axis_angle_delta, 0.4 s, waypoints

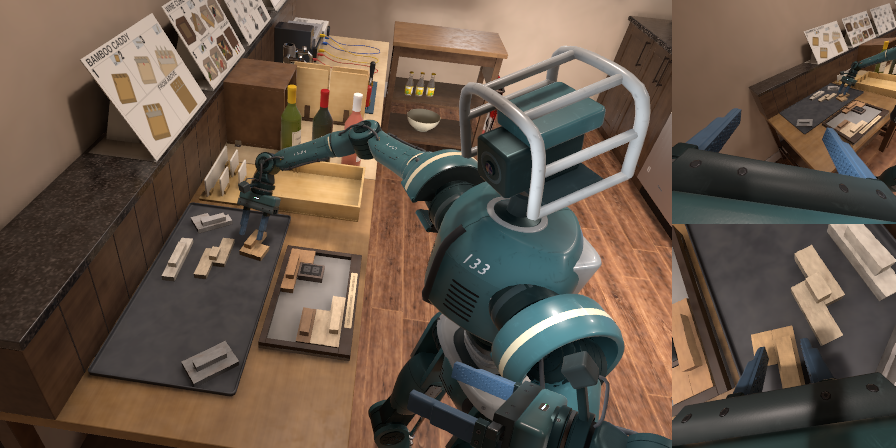R 437 -547 60, 30 45 -84, 83 -55 0, 45. L 288 292 496, 63 -74 -24, -75 -50 -43, 110. Base. Camera 521 579 982, -23 -76 -61, -97 23 8

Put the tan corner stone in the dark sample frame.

right position: 0.0 0.1 -2.1; rotation: 0.54 0.72 -0.44 0.1; gripper: 3.0
left position: 0.0 0.0 0.0
base: 0.0 0.0 0.0
